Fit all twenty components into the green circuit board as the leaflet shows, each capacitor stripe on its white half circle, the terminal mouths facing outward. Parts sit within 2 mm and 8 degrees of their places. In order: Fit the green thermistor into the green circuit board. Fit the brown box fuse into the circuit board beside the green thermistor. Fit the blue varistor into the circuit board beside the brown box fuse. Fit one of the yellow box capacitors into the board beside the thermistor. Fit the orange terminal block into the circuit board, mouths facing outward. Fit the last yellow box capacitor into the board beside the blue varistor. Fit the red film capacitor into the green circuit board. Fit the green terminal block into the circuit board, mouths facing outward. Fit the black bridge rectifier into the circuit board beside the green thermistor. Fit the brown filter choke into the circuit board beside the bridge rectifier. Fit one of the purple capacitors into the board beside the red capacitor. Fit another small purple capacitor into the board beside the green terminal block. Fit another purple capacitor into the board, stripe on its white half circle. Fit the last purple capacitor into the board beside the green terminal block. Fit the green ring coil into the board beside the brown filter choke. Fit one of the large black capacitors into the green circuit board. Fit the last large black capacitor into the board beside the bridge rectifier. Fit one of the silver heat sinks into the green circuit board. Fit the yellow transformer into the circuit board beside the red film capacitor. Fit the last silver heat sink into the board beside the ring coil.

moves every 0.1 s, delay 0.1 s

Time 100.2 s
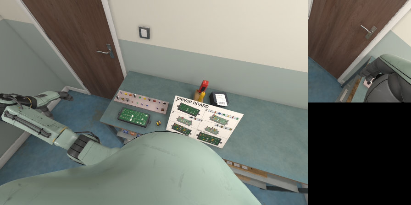C558 R361654338500600500523500597115t519487648i527625649m505626650r484626645e431629275

hold
Rm500498500
Ri497500500m500477498r500488501
Ri495500500m501448482r500451492
Ri493500499m502435455r502430465
Rm502452449r503439437
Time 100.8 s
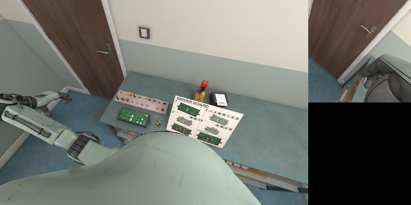C558 R361654338500600500523500597099t519487648i524624649m506587641r483593643e431629275

Rm502479463r504471444
Rm501495485
Rm501498492r500500491
Ri499500500m500500494
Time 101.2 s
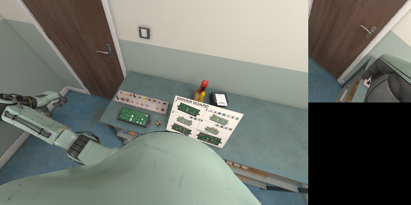C558 R361654338500600500523500597081t520487647i520621650m508553595r487549582e431629275

R501500500t500503501i500497500m500500496
R503501501t500507501i500494500
R503502501t500510501i500491500
Rt500511501i500491500
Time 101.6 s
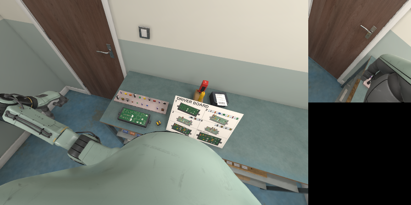C558 R362654339500600500523500597073t520492649i520615650m508553590r487548580e432629275

Rt500510500i500490500
Rt500511500i500489500
Rt500510500i500489500
Rt500510500i500489500
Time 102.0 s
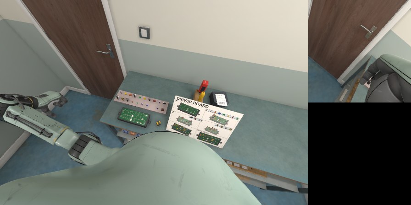C558 R362655339500600500523500597053t520505649i520602650m508553590r487548580e432630275

Rt500510500i500489500
Rt500509500i500489500
Rt500509500i500489500
Rt500510500i501489500
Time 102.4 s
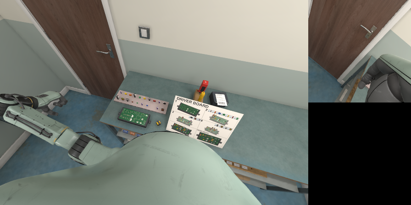C558 R362655339500600500523500597037t520516649i520590650m508552590r487548580e432629275

Rt500510500i501489500 B499500497
Rt500510500i501494500 B497500492
Rt500511500i500494500 B495500487
Rt500511500i500495500 B494500484
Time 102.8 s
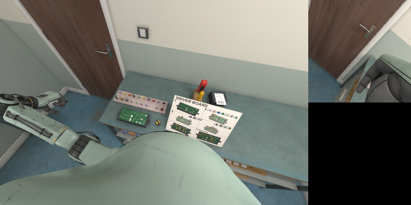C558 R362655338500600500523500597018t520528649i521578650m508552590r487548580e432629275

Rt500506498i501492498m500500499r500500499 B493500480
R501500501t500500499i500498500m500500499 B491500475
Rt500501500m499500500 B489500471
Rt500504499i500497499m499500500 B488500467
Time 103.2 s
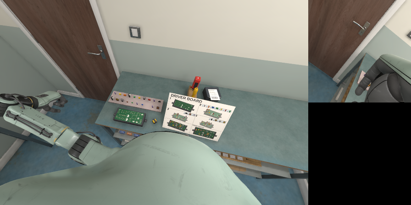C558 R362655339500600500523500597008t520536648i521572650m508552589r487548579e432630275

Rt502519495i503482494m500500497r500500497 B486500463
Rt500501500i500501500m501500500r500500501 B485501459
Rt500499501i500502501r500500501 B484501456
Rt499493503i498511503m500500502 B483501454
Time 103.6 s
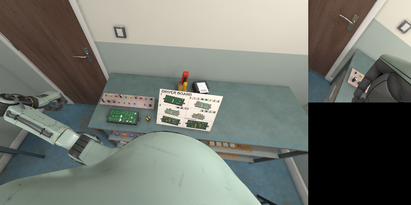C558 R362655339500600500523500597000t520544647i522566648m508552588r487548579e431630275

Ri499505501 B481501451
R501499500 B480501447
B479501444
B478501442
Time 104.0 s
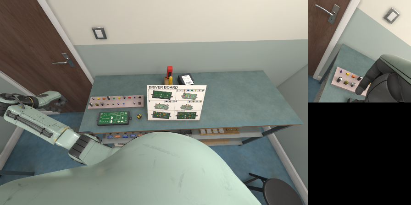C558 R362654339500600500523500597005t520539649i521573650m508553589r487548580e432630275

B477501440
B477501437
R500500500 B476502435
B475502434
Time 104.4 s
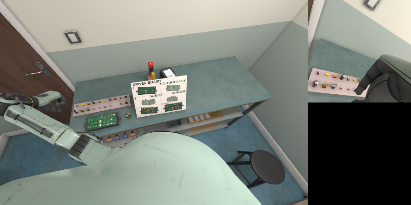C558 R362654339500600500523500597005t520539649i521573650m508553589r487548580e432630276

B475502434
B475502433
B474502432
B474502432
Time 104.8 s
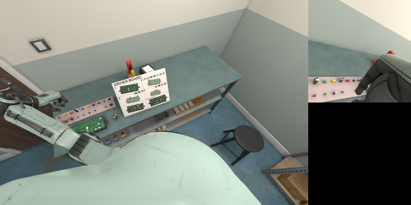C558 R362654339500600500523500597005t520539649i521573650m508553589r487548580e431630275

R500500500 B474502431
B474502431
B474502431
B474502432
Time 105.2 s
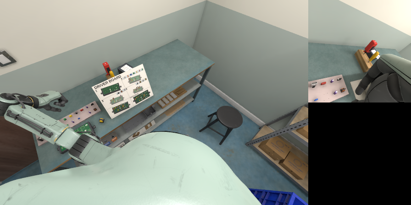C558 R362654339500600500523500597005t520539649i521573650m508553589r487548580e431630275

B475502433
B475502434
B476502435
B476502437
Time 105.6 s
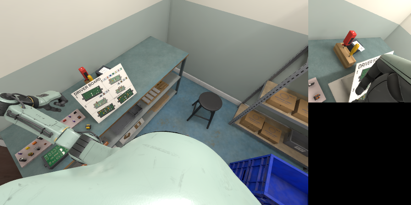C558 R362654339500600500523500597005t520539649i521573650m508553589r487548580e431630275

B477502439
B478502441
B479502444
B480502446
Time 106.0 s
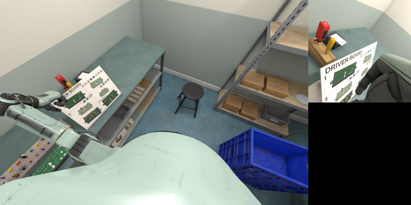C558 R362654339500600500523500597005t520539649i521573650m508553589r487548580e431630276

B481502449
B482502452
R499500499 B483502455
B484501459
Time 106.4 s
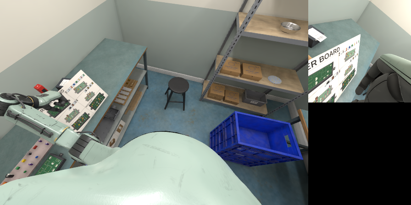C558 R362655339500600500523500597005t520539649i521573650m508553589r487548580e432630275

B486501462
B487501464
B488501468
B490501473
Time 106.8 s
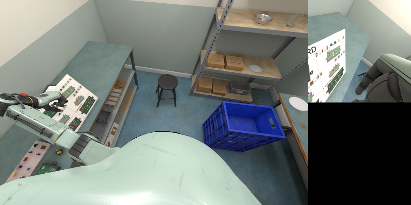C558 R362655339500600500523500597005t520539649i521573650m508553589r487548580e432630276

B492501476
B493501479
R500500500 B495501484
R500500499 B496501488
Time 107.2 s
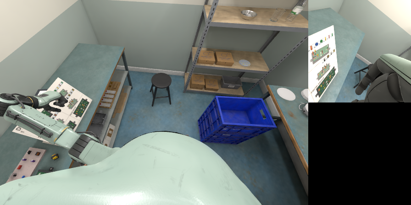C558 R362655339500600500523500597005t520539649i521573650m508553589r487548580e432630276

B498501492
B498501497
B493501505
B482501515
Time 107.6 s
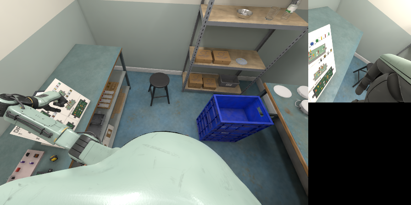C558 R362655338500600500523500597005t520539649i521573650m508553589r487548580e432630275

R499499498 B470500529
R497498494 B460499544
B452498552
B447497555
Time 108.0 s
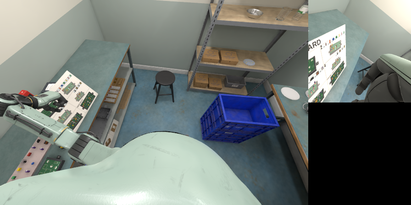C558 R362655338500600499523501597005t520539649i521573650m508553589r487548580e433629279

R501500499 B445497555
B447497553
B451497549
R501499501 B458497543
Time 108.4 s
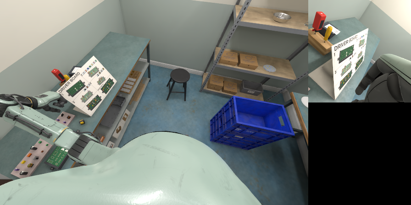C558 R362655338500600500523500597005t520539649i521573650m508553589r487548580e432629275

B467497533
R502500503 B478498521
B490498509
R503501505 B499498504
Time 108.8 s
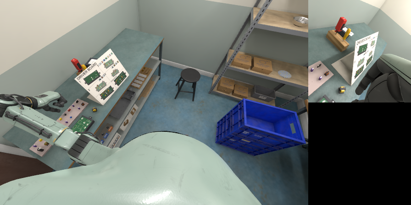C558 R362654339500600501523499597005t520539649i521573650m508553589r487548580e433629277

B503498506
B504498512
B505498519
B506498525
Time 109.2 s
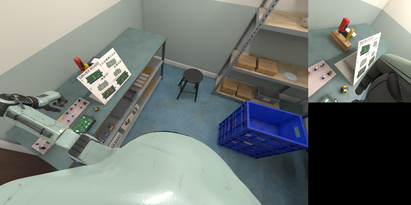C558 R362655338500600500523500597005t520539649i521573650m508553589r487548580e432629275

B508498531
R500500500 B510499537
B511499543
B512499548
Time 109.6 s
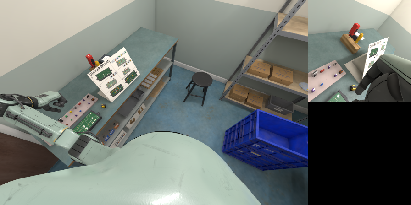C558 R362654338500600500523500597005t520539649i521573650m508553589r487548580e433629276

B513499552
B514499557
B515499562
R500500500 B516499566
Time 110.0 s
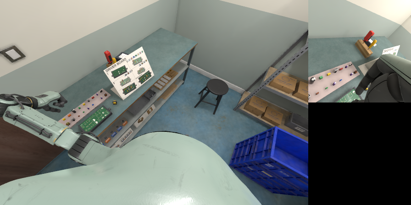C558 R362655338500600500523500597005t520539649i521573650m508553589r487548580e433629276

B517500569
B517500572
B517500574
B518500575
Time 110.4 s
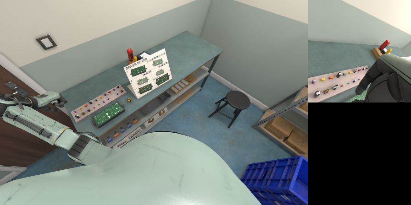C558 R362655338500600500523500597005t520539649i521573650m508553589r487548580e433629276

B519500576
B519500577
B518500577
B518501576
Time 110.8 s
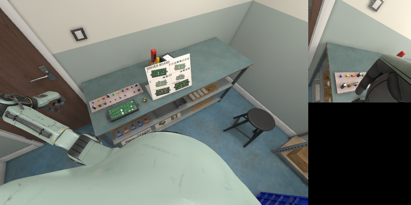C558 R362655338500600500523500597005t520539649i521573650m508553589r487548580e433629276

B517501574
B517501571
B516501567
B516501564
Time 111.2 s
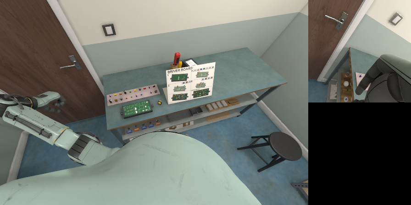C558 R362655338500600500523500597005t520539649i521573650m508553589r487548580e433629276

B515500559
B514500555
B512500551
B511500545
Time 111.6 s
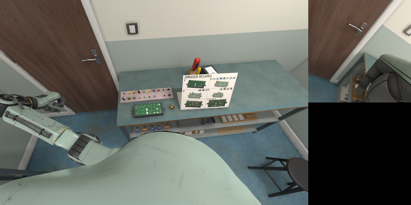C558 R362655338500600500523500597005t520539649i521573650m508553589r487548580e433629276

R501499500 B510500539
B508500533
B506500527
R500500500 B505500520
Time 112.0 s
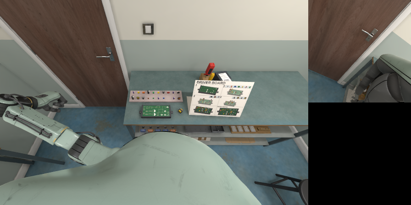C558 R362654338500600500523500597005t520539649i521573650m508553589r487548580e432629275

R500500500 B504500513
R501500501 B502500506
hold
hold
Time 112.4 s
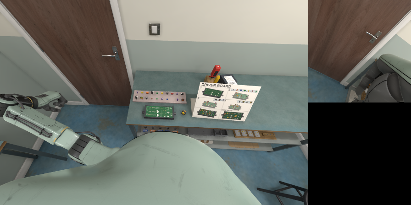C558 R362655339500600500523500597005t520539649i521573650m508553589r487548580e432629275

hold
hold
hold
hold
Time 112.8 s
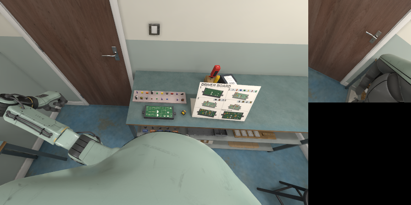C558 R362655339500600500523500597005t520539649i521573650m508553589r487548580e432629275

hold
hold
R500499500
R500494500e500494500
R500486500e500486500
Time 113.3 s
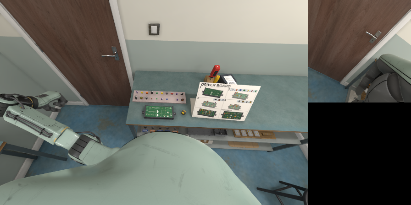C558 R362654339500600500523500597005t520539649i521573650m508553589r487548580e432629276

R500479500e500480500
R501477500e500479500
R501478500e500479500
R500484500e501481499
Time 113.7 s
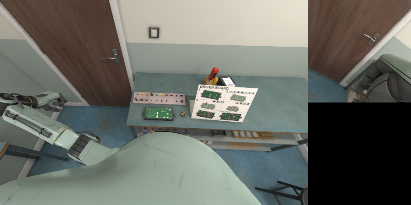C558 R362654339500600500523500597005t520539649i521573650m508553589r487548580e432629276

R500492500
hold
hold
R500499500
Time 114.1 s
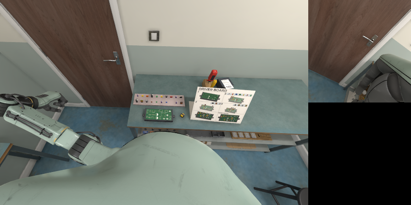C558 R362655339500600500523500597005t520539649i521573650m508553589r487548580e432630276

hold
hold
R507501502
R515504505
R526507510
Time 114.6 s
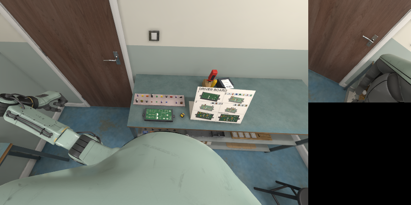C558 R363655339500600500523500597005t520539649i521573650m508553589r487548580e433630276

R536509514
R546510518
R553511520
R556511521
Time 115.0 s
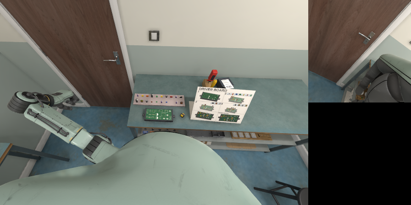C558 R378658345500600500523500597005t520539649i521573650m508553589r487548580e443639277

R556511522500499499500
R555512522
R555512521
R555512521
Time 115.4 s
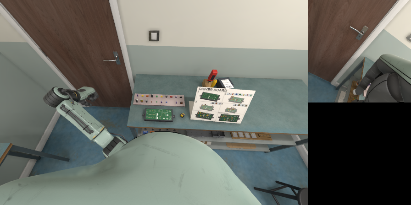C558 R403663355500600500522500598005t520539649i521573650m508553589r487548580e459649278

R556512521
R556512521
R555512521
R555513521500500500500
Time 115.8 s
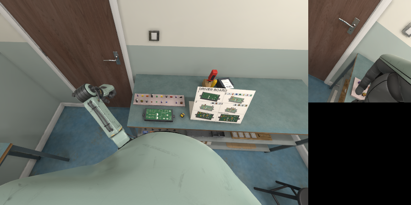C558 R425668363500600500522500598005t520539649i521573650m508553589r487548580e474655278

R555513521
R555513521
R555515521501500499500
R554516521
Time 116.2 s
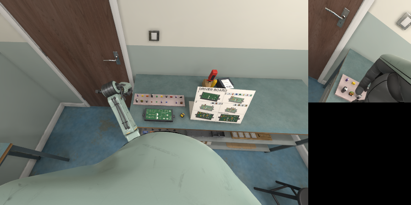C558 R452675374499600499521501598005t520539649i521573650m508553589r487548580e486659277

R554516521
R553518521
R553520520501499500500
R551522519
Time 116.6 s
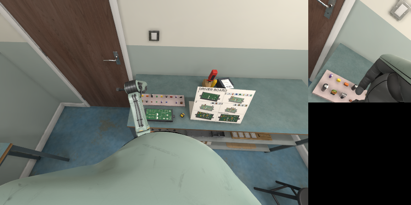C558 R474681382500600499521501598005t520539649i521573650m508553589r487548580e495660277

R549525519
R542526516
R532527512
R519524508
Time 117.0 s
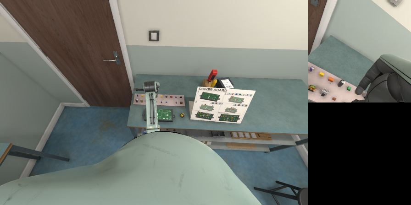C558 R496692390499600499520501598005t520539649i521573650m508553589r487548580e501660279

R509519504
R503512501
hold
hold
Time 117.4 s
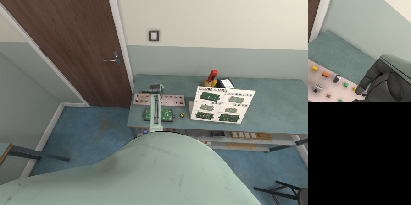C558 R504701393500600500520500598005t520539649i521573650m508553589r487548580e503660278

hold
R499503502499499497500
R499506504499499494500
R499504503
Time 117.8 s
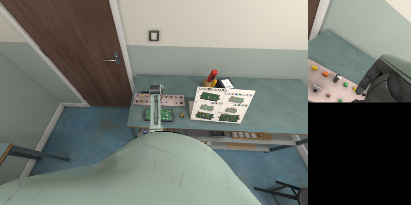C558 R504702394500600500520500598005t520539649i521573650m508553589r487548580e503660279

hold
hold
hold
hold
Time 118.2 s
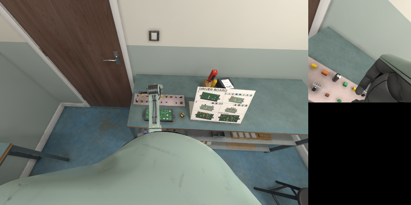C558 R504703394505600499519500598005t520539649i521573650m508553589r487548580e503659279

hold
Re500506501
R500499500e500511502
Re500515503
